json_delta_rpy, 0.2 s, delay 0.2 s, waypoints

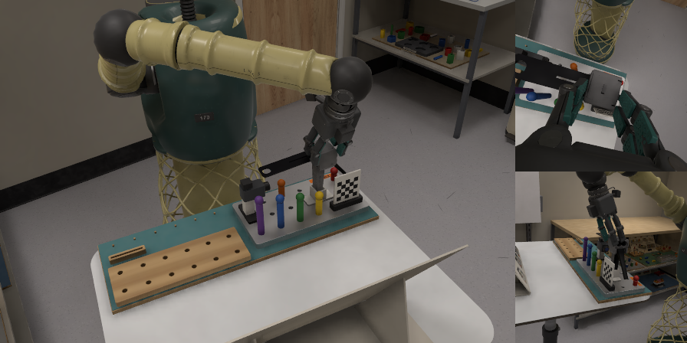R 662 248 189, -42 -4 -91, -23 97 7, 55. Camera 1524 -30 785, -80 11 -59, 18 98 -6

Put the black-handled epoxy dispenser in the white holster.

{"arm": {"position": {"x": -0.7, "y": -0.1, "z": -13.5}, "rotation": {"roll": 0.1, "pitch": -0.5, "yaw": 0.0}, "grip": 0.35}}
